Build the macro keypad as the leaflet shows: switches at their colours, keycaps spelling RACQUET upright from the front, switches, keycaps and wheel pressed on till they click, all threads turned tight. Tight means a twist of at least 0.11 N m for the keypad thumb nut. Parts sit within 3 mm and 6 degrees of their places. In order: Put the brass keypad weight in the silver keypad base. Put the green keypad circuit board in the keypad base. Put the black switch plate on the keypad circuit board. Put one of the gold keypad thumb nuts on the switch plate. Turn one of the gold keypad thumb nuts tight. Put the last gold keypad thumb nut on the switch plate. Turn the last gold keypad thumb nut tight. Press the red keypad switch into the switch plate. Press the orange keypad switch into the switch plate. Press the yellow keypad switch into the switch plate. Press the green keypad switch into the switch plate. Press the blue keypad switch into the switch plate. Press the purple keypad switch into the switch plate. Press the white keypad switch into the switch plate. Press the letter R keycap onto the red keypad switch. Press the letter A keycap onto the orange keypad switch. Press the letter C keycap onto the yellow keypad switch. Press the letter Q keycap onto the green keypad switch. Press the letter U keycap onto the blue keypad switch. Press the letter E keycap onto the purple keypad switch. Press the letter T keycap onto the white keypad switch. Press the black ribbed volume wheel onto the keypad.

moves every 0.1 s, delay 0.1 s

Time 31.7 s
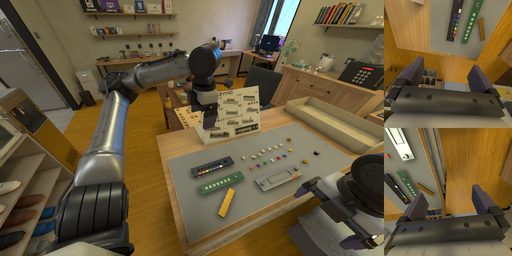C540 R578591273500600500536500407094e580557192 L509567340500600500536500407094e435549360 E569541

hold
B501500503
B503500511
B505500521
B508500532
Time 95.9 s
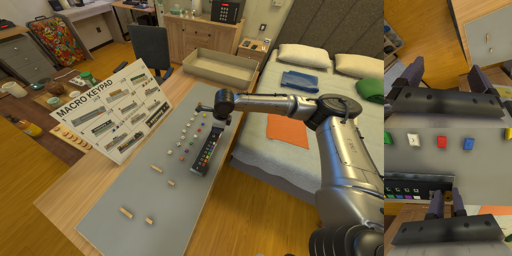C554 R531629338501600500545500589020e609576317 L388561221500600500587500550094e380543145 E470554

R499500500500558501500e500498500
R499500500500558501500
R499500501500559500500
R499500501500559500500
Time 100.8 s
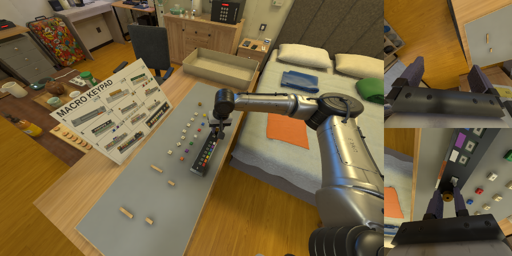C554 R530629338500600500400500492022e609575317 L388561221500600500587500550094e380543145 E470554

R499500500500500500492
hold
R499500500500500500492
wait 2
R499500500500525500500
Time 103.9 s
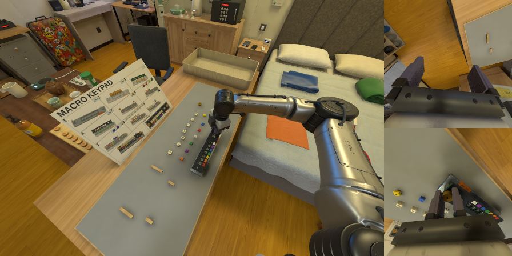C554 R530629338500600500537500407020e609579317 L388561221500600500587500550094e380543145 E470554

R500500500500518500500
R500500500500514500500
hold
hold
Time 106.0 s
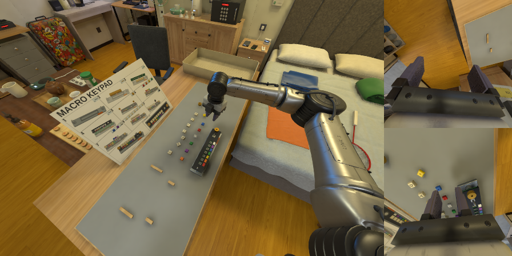C554 R524622358500600499586500449031e597576322 L388561221500600500587500550094e380543145 E470554

R488503538501453501500
R487503539501454500500
R487503540501454500500e465498508
R487503540501454500500e462497507
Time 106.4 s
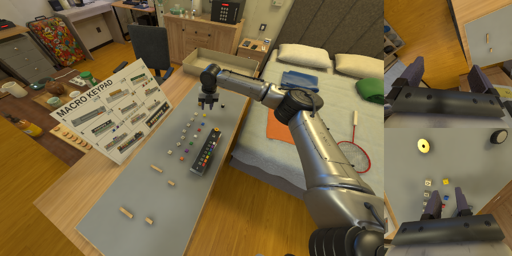C554 R518623375500600499599500517031e583577326 L388561221500600500587500550094e380543145 E470554

R488504538501454500500e459499506
R490510531501459500500e465503502
R492515523501467500500e468505502
R495517515501478500500
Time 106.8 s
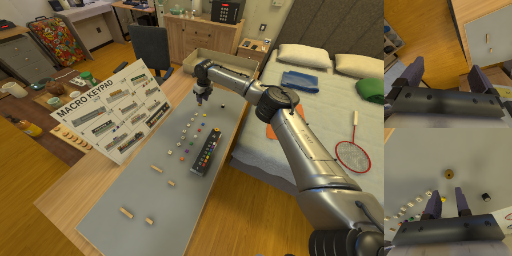C554 R514627389500600499571501570031e567577327 L388561221500600500587500550094e380543145 E470554

R497515510501487500500
R499510505
R500504502
hold
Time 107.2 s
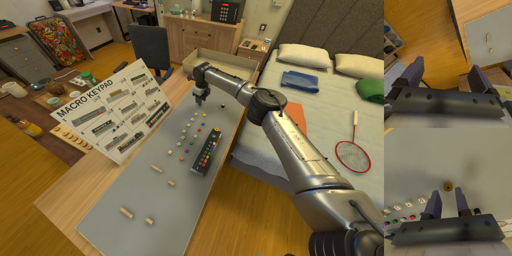C554 R513631392500600500563500578031e563579327 L388561221500600500587500550094e380543145 E470554

R500500500500500500500
R499500500
hold
hold
hold
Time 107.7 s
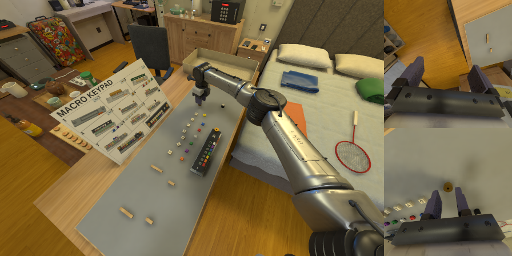C554 R513631392500600500562500578031e562579327 L388561221500600500587500550094e380543145 E470554

R498506501
R496512503
R497515502
R499514500
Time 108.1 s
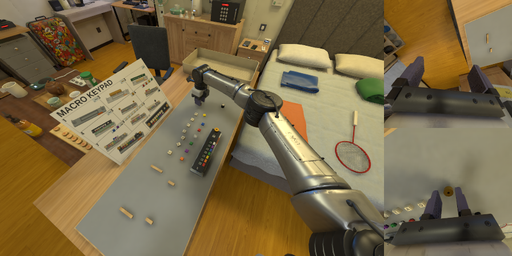C554 R512636392500600500563500578031e560581326 L388561221500600500587500550094e380543145 E470554

R501509500
R501504501
hold
hold
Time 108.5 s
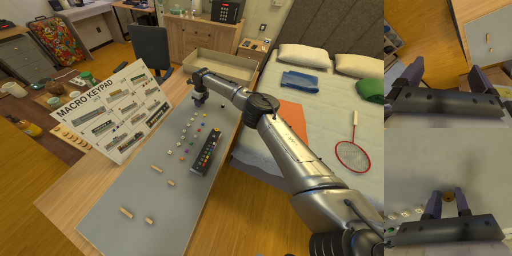C554 R512638392500600500562500578031e559583326 L388561221500600500587500550094e380543145 E470554

R500500499500500500492
hold
hold
hold
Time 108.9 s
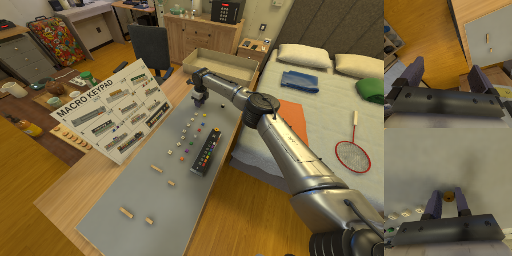C554 R512638392500600500563500578023e559583326 L388561221500600500587500550094e380543145 E470554

R500500500500500500492
hold
hold
hold
R500487500500500500492
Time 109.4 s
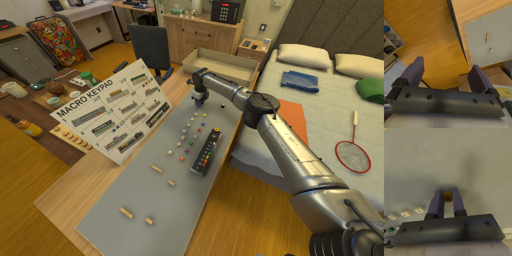C554 R512638392500600500563500578021e559583326 L388561221500600500587500550094e380543145 E470554

R500475500500498500500
R500471501500490500500
R500475497500479500500
R498479484500467500500e521488501
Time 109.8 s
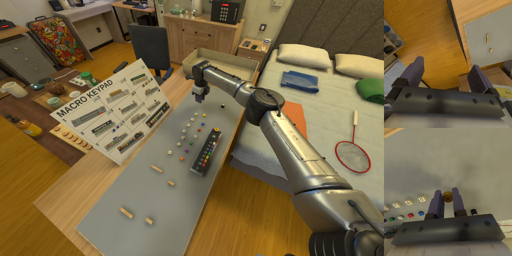C554 R512627392500600500549500587021e562578327 L388561221500600500587500550094e380543145 E470554

R498483471500459500500e531489501
R498490461499454500500
R498497456499452500500
R497500454499451500500
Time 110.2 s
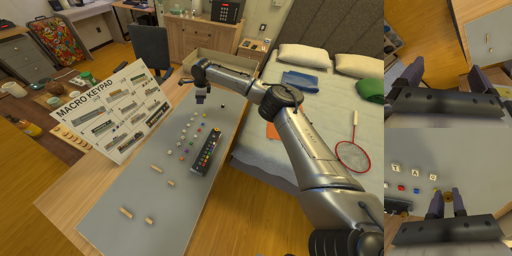C554 R511622376500600500483500599021e576575327 L388561221500600500587500550094e380543145 E470554

R497501454499451500500e523499497
R497501454499451500500e522498496
R497500454500451500500e517498497
R497500454499451500500
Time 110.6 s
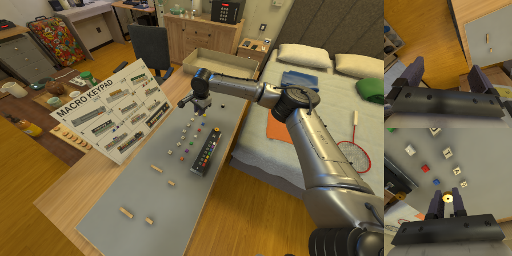C554 R510622356500600501421500561021e585574325 L388561221500600500587500550094e380543145 E470554

R497500454499451500500
R497501454499452500500
R497501455499452500500
R497501454499451500500e504500499
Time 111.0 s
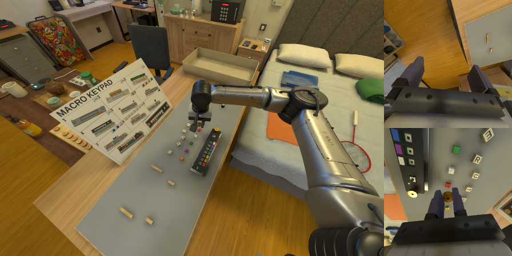C554 R509622336500600500400500492021e589575324 L388561221500600500587500550094e380543145 E470554

R497500454500451500500e500496500
R496500454500451500500
R497501454499451500500
R497501454499452500500
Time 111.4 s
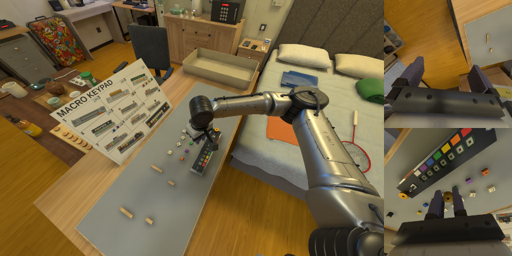C554 R507622316500600501433500426021e589575325 L388561221500600500587500550094e380543145 E470554

R497500455499452500500
R497500458499455500500
R497500463499461500500e485498503
R498500471500472500500
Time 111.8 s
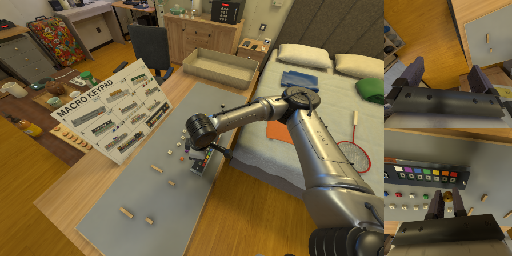C554 R506623298500600500494500400021e583575326 L388561221500600500587500550094e380543145 E470554

R498500480500482500500
R499500489499491500500
R500500495
hold
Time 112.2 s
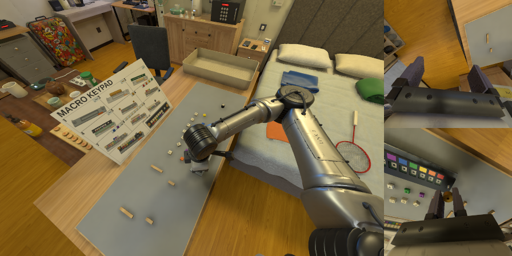C554 R506623292500600499511499401021e580575326 L388561221500600500587500550094e380543145 E470554

hold
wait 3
R500507500
R500513500
R500511499501500500500
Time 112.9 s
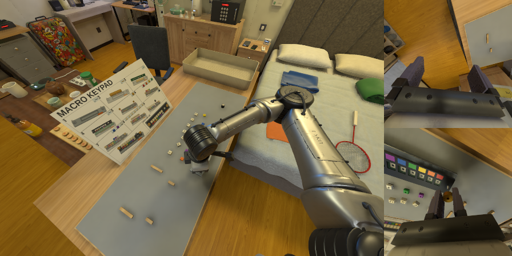C554 R506625292500600499511499401021e580577326 L388561221500600500587500550094e380543145 E470554

R500507499
R500506500
R500508500
R500508500
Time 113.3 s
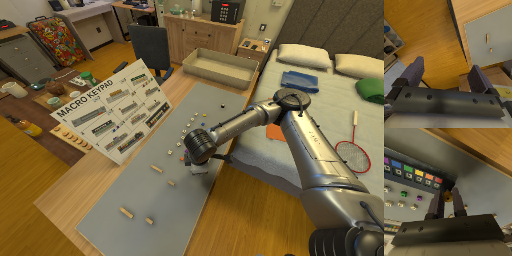C554 R506628292500600500511500401021e580579326 L388561221500600500587500550094e380543145 E470554

R500503500
hold
hold
R499500500500525500500
R499501500500550500500
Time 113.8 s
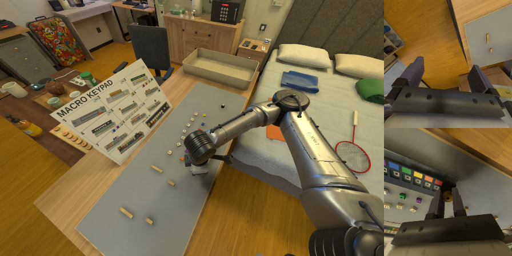C554 R506629292500600500506500400020e580580326 L388561221500600500587500550094e380543145 E470554

R499501500500557501500
R499501500500558501500e502503500
R499501500500559500500
R499501500500559500500
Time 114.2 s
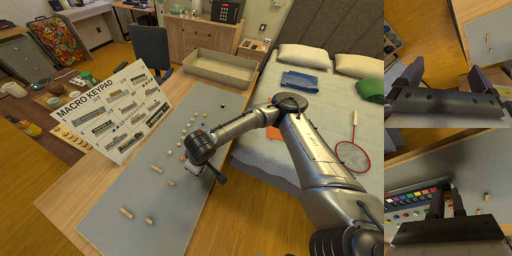C554 R506629292500600500428500431020e580581326 L388561221500600500587500550094e380543145 E470554

R499501500500559500500
R499501500500559500500
R499501500500559500500
R499501500500559500500
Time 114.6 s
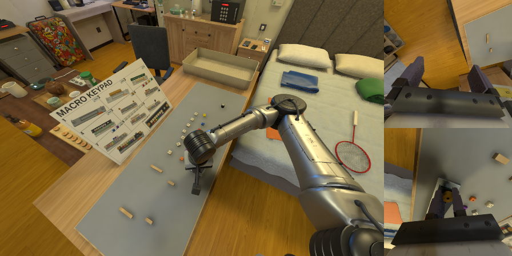C554 R506629292500600500401500513020e580584325 L388561221500600500587500550094e380543145 E470554

R499501500500558500500
R499501500500558500500e499504499
R499501500500559500500
R499501500500559500500
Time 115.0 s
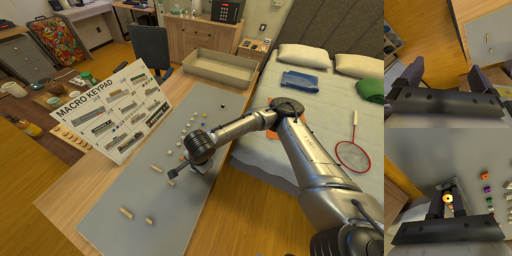C554 R506629292501600500447500585020e580587325 L388561221500600500587500550094e380543145 E470554

R499501500500559500500
R499501500500559500500
R499501500500559500500
R499501500500559500500e500504499
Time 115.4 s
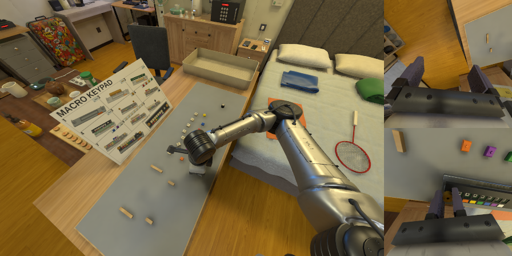C554 R506629292500600500533500594020e581590324 L388561221500600500587500550094e380543145 E470554

R499501500500559500500
R499501500500559500500
R499501500500558500500
R499501500500558500500
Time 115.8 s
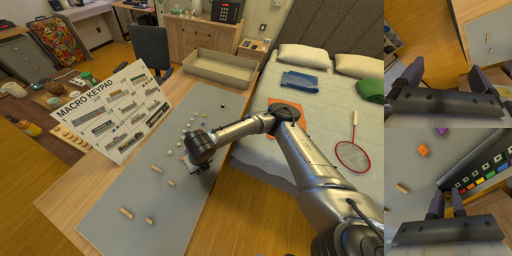C554 R506629292500600499594500534020e581593323 L388561221500600500587500550094e380543145 E470554

R499501500500558500500
R499501500500555500500e500505499
R499501500500535500500
hold
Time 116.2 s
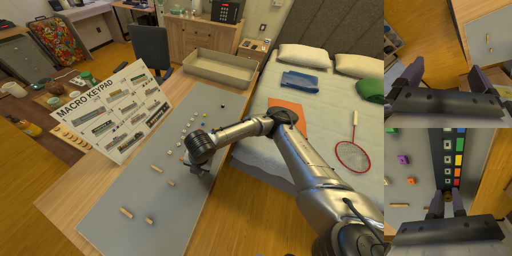C554 R506629292500600500589500455020e581595323 L388561221500600500587500550094e380543145 E470554

hold
hold
R499501500500500500510
R499501500500500500507
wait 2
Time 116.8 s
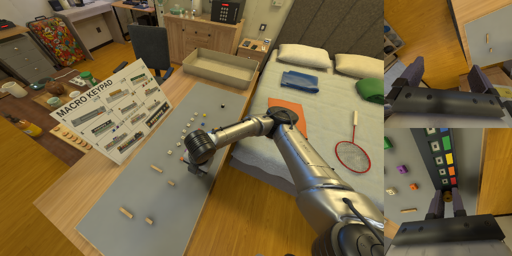C554 R506629292500600499587500451020e581595323 L388561221500600500587500550094e380543145 E470554

hold
R500500500
R501500500500487500500
R500499500500463500500
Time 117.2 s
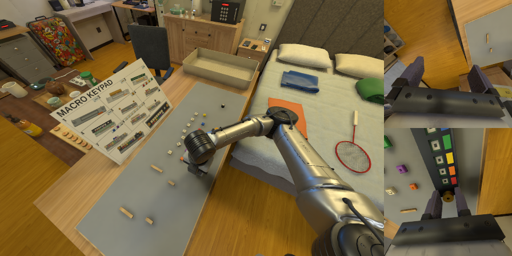C554 R506629292500600499591500458030e581595323 L388561221500600500587500550094e380543145 E470554

R499499500500447500500
R500499500500442500500
R501500500500442500500
R500500500500442500500
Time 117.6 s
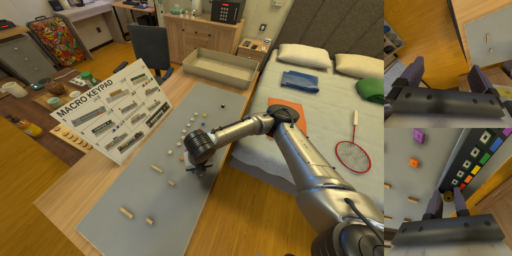C554 R506629291500600499592500539027e581593324 L388561221500600500587500550094e380543145 E470554

R500500500500441500500e499490502
R500500500500442500500
R500500501500442500500
R500500500500442500500
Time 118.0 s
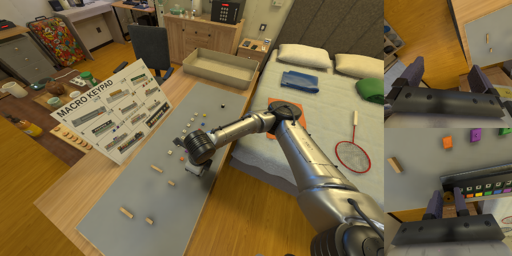C554 R506629292500600500527500596027e580589324 L388561221500600500587500550094e380543145 E470554

R500500500500442500500
R500500500500441500500
R500500500500442500500e500491502
R500500500500442500500
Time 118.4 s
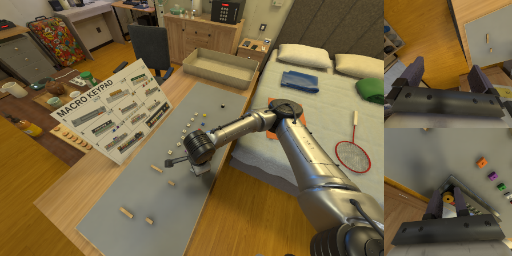C554 R506629292500600500442500582027e580586325 L388561221500600500587500550094e380543145 E470554

R500500500500442500500
R500500500500442500500
R500500500500441500500
R500500500500442500500
